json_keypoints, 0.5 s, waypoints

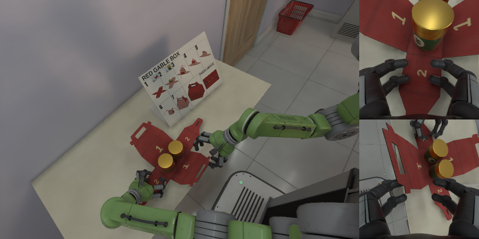R 359 46 111, 43 39 -82, 90 -25 35, 53, tips 19 -35 133, 18 34 133, -18 34 134, -18 -34 133. L 494 227 15, 9 -63 -77, -99 -13 0, 40, tips 19 28 130, 18 -28 130, -18 -28 131, -18 28 131. Base. Camera 242 263 791, 37 -37 -85, -81 -57 -10
{"right": {"points": [307.7, -0.4, 209.0, 326.3, 55.1, 98.1, 391.7, 36.8, 123.6], "thumb": [18.6, -34.6, 133.3], "index": [18.4, 34.0, 133.2], "middle": [-18.4, 33.9, 133.7], "ring": [-18.4, -34.1, 133.4]}, "left": {"points": [483.7, 302.8, 107.7, 464.5, 222.9, 15.3, 523.9, 230.9, 15.4], "thumb": [18.7, 27.7, 130.5], "index": [18.4, -28.2, 130.1], "middle": [-18.4, -28.1, 131.1], "ring": [-18.4, 27.9, 131.0]}, "base": [0.0, 0.0, 0.000]}

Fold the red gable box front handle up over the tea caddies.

{"right": {"points": [363.6, -12.6, 233.8, 375.6, 53.1, 127.8, 439.7, 22.7, 140.7], "thumb": [18.5, -34.2, 132.7], "index": [18.4, 33.8, 132.8], "middle": [-18.4, 33.7, 133.6], "ring": [-18.4, -34.7, 133.1]}, "left": {"points": [482.9, 302.5, 103.1, 463.4, 222.2, 11.1, 522.8, 230.0, 11.2], "thumb": [18.7, 28.5, 130.6], "index": [18.4, -27.9, 130.0], "middle": [-18.4, -27.1, 131.1], "ring": [-18.4, 27.2, 132.1]}, "base": [0.1, -0.1, 0.000]}
